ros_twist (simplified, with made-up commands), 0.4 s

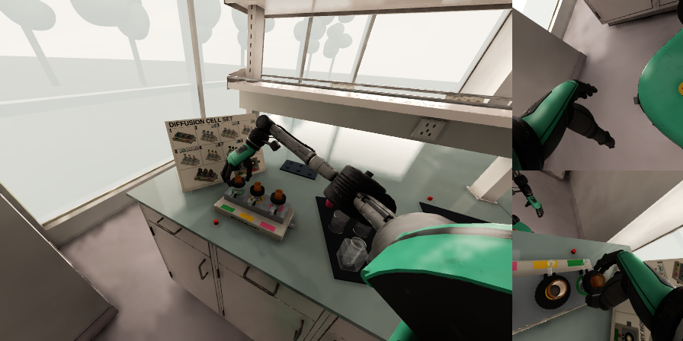R 582 -280 965, 1 0 -100, 15 99 0, 54, tips 15 12 124, 24 81 125, 7 81 125, -10 40 64, -21 39 59. L 131 312 419, -13 16 -98, -99 7 14, 96, tips 15 12 123, 21 -106 124, 4 -106 125, -13 -107 122, -28 -104 102. Base. Head -32 28. Camera 122 -49 1343, 70 -47 -54, -53 -85 5

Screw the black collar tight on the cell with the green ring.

right_twist: {linear: {x: -0.001, y: -0.001, z: 0.003}, angular: {x: 0.01, y: 0.01, z: 0.90}}
right_gripper: {position: 0.054}
right_thumb: {thumb_x: 0.000, thumb_y: 0.000, thumb_z: 0.000}
right_index: {index_x: 0.000, index_y: 0.000, index_z: 0.000}
right_middle: {middle_x: 0.000, middle_y: 0.000, middle_z: 0.000}
right_ring: {ring_x: 0.000, ring_y: 0.000, ring_z: 0.003}
right_little: {little_x: 0.000, little_y: 0.000, little_z: 0.000}
left_twist: {linear: {x: 0.000, y: 0.000, z: 0.000}, angular: {x: 0.00, y: 0.00, z: 0.00}}
left_gripper: {position: 0.096}
left_thumb: {thumb_x: 0.000, thumb_y: 0.000, thumb_z: 0.000}
left_index: {index_x: 0.000, index_y: 0.000, index_z: 0.000}
left_middle: {middle_x: 0.000, middle_y: 0.000, middle_z: 0.000}
left_ring: {ring_x: 0.000, ring_y: 0.000, ring_z: 0.000}
left_little: {little_x: 0.000, little_y: 0.000, little_z: 0.000}
cmd_vel: {linear: {x: 0.000, y: 0.000}, angular: {z: 0.000}}
head: {pan: 0.00, tilt: 0.00}
